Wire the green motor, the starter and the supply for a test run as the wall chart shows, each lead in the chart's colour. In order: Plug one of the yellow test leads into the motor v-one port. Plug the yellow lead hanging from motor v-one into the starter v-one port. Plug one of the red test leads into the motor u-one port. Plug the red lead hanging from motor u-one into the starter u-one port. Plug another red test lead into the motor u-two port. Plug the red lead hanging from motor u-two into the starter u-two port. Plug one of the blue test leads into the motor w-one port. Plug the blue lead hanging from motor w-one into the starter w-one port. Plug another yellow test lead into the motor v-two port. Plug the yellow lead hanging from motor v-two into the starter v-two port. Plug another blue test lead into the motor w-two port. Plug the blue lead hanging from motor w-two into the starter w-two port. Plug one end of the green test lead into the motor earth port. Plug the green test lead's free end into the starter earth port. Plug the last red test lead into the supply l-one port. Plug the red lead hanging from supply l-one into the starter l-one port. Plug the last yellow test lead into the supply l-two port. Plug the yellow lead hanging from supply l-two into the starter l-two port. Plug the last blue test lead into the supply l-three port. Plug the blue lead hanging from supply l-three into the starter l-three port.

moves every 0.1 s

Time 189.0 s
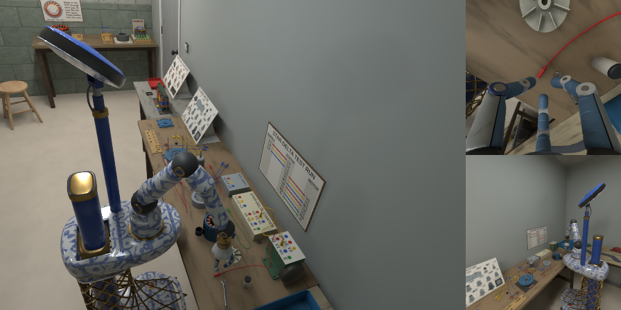C536 R526808455500600500552500415029t500477646i519511646m481511646e481678469

R500520499
R501525498e515515490
R501525498500501500500
R500525499
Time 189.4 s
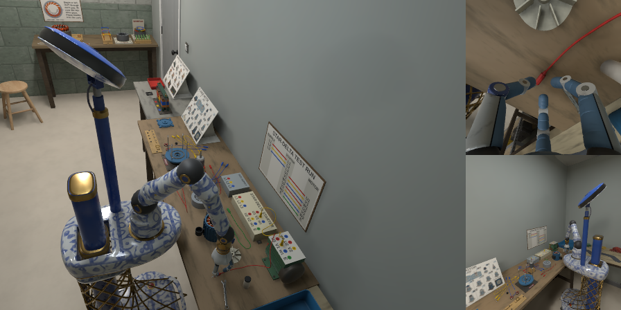C536 R526818454500600500552500414029t500477646i519511646m481511646e487684466

R500524500
R500520500
R499515500
R499511500
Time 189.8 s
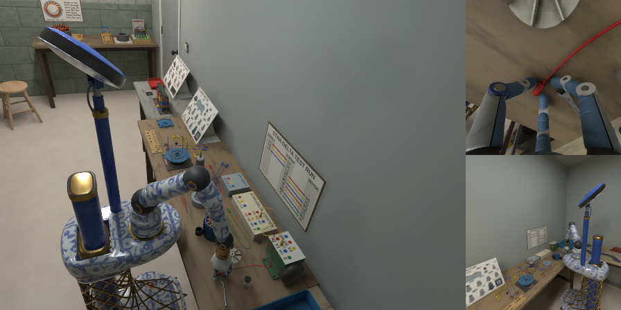C536 R526826454500600500552500414028t500477646i519511646m481511646e492689464

R500510500i501500501
R500511500
Rt500504499i495496498m506496498
Rt500510497i488493495m513492495
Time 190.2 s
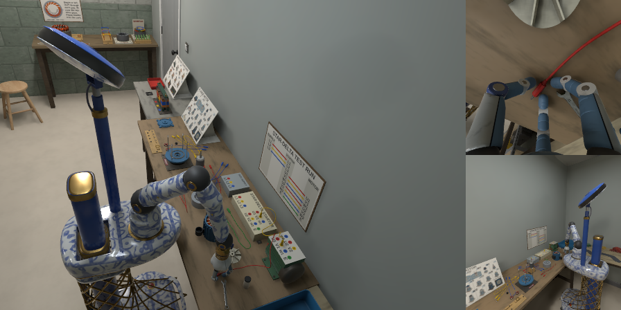C536 R526826454500600500552500414028t500478645i519511645m481511645e493690464

Rt500516494i481488490m520488490
Rt500517493i480488488m519489488
R501508499t500520490i479487484m520488484
R500509500t500519491i482488486m516490487
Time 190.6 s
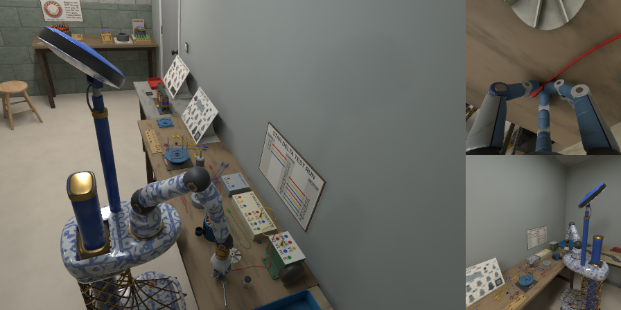C536 R525827455499600501552501414006t500484642i508506641m494505640e493690463

R500508500t500518492i483489488m515490489
R501507499t500516493i485489489m513490490
Rt500515494i486489490m512490491
Rt500514494i487490491m511491492
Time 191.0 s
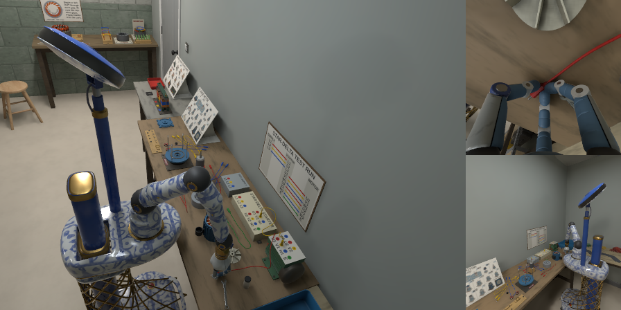C536 R525827455499600501552501414005t500485642i507507641m495506640e493690464

Rt500513495i488491492m510492493
Rt500512496i489491493m509492494
R501507499t500514494i487490491m511491492
R501501499t500520489i480486484m518487485
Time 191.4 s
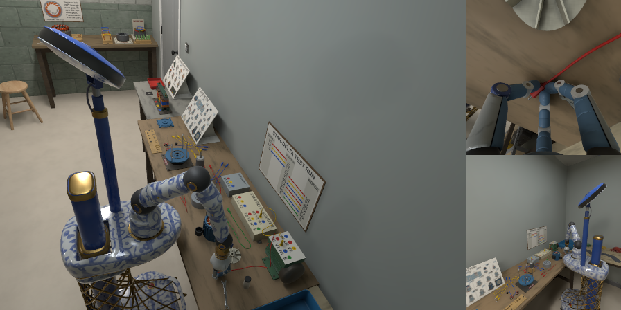C536 R525827455499600501552501414006t500485643i507507641m495506641e493690464

R501495499t500521489i479485483m519486484
R500488499t500522488i479485483
R499482500t500517492i485488489m514489489
R500478500t500514493i488490491m511491491
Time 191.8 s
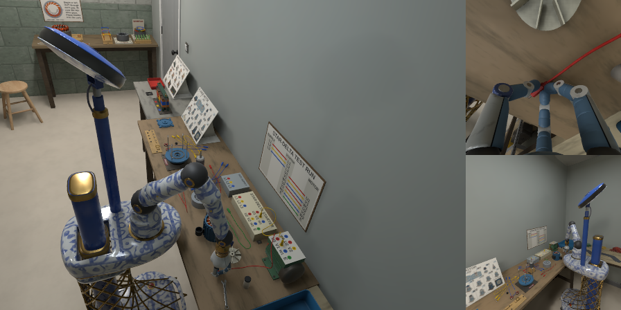C536 R525823455500600500552500414005t500486644i506507641m495506641e490687465

R500477499
R500485499
R500495500
hold
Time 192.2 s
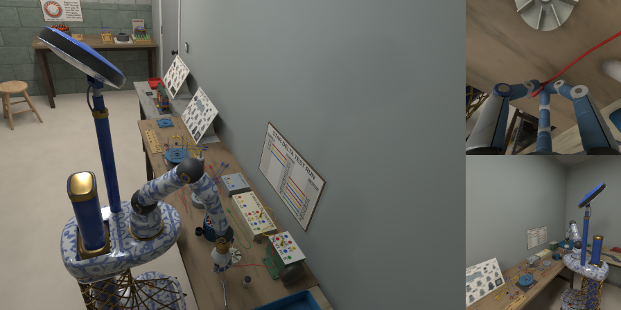C536 R525816455500600500552500414005t500485644i507507641m495506641e486683467

hold
hold
hold
R500487501
R501473503500501499500
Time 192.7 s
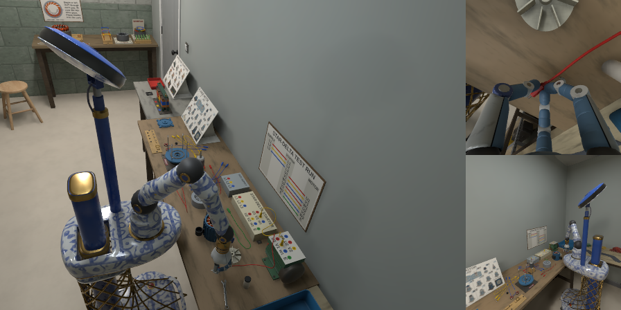C536 R525816455500600500552500414005t500485644i507507641m495506641e485682467

R503460507499504498500i489491492m510491492
R505455512499507497500t500516491i486489490m512490490
R507452517500509497500t500518489i484488487m515489487
R507452519500510496500t500520488i481486485m517487486
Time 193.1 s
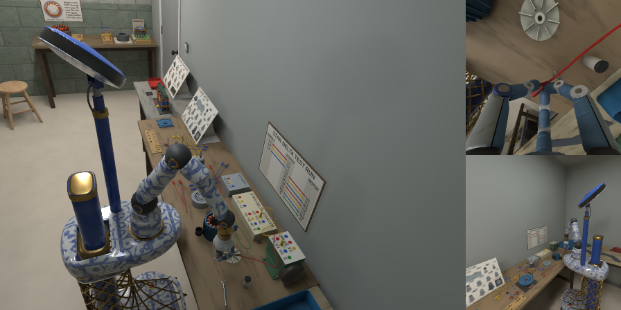C536 R527796460504600499544497410005t500485644i506507641m495506641e472672475

R508453519500510496500i482486485
R508452519500510495500
R508452518501510493500
R507451516501509489500
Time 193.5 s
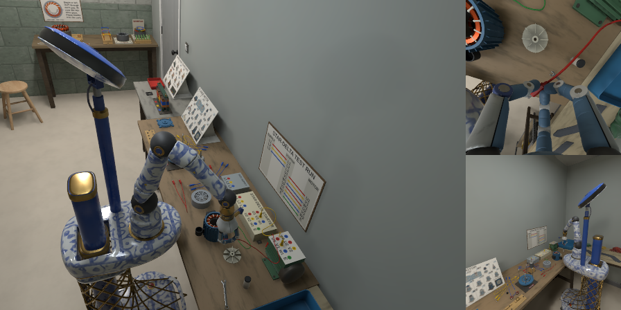C536 R531776468512599498530494405005t500486644i506506641m495506641e457666482

R507451513500508485500
R506450510500507482500
R506450508501507479500t500517490i485488488m514489488
R506450507501506477500t500513493i491491493m509492493
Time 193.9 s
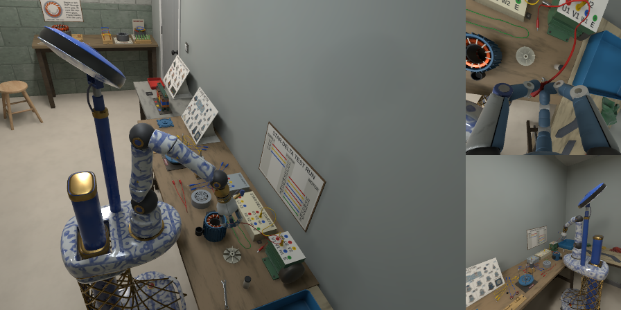C536 R534757472533594496519489402005t500485644i506506641m495506641e437664487

R508450507501505476500e452503514
R510450509501505476500i490491493
R512451511501504478500t500514492i488490491m510491492
R514451512501502480500t500517491i486489489m513490490
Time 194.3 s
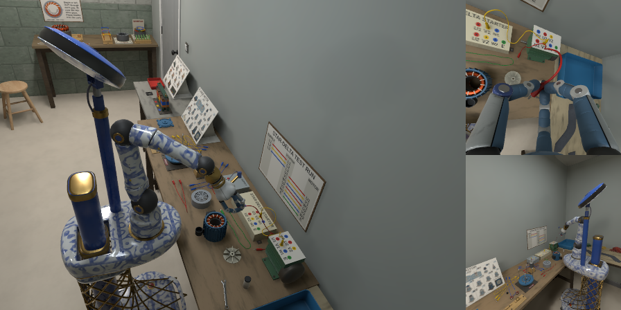C536 R539732477565575493505486401005t500485644i507507642m495506641e419666493

R515453513501499484500t500519489i483487486m515488487
R516454512501497488500t500520488i482487485m516488486
R515455511501496492500
R513457510501495495500t500517490i485488488m514489489
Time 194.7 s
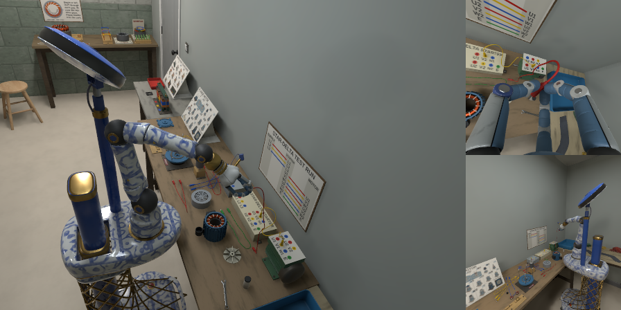C536 R545712482578563496506486401005t500486644i506506641m495506641e415667493

R510457509500495496500t500513493i490491493m509492493
R506456506500495496500
R502454503500496497500
R498452500500497498500
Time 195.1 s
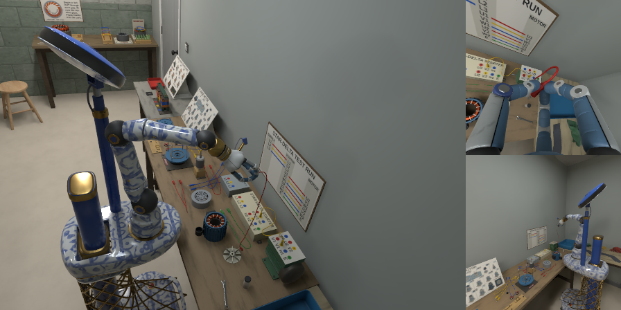C536 R548696484581559501511486402005t500485644i507507642m495506642e416666491

R493454497500500500500
R488459494501502502500t500515492i487489490m512490491
R483472490502505507500t500518490i484488487m514489488
R480485486503508511500t500520488i482486485m517488485
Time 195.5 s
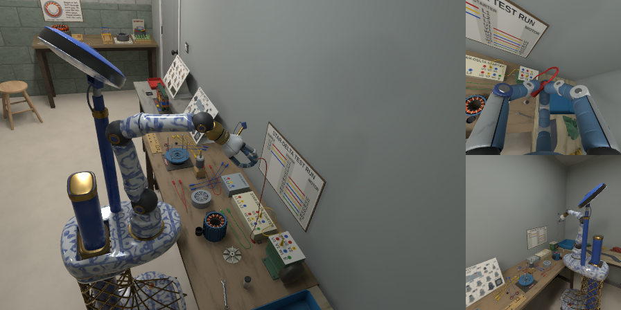C536 R543677482578562500510488401005t500485644i506506642m495506642e417666491

R476496483503510514500i482487485
R472502481503510515500
R469504479502510515500
R469505479502511514500
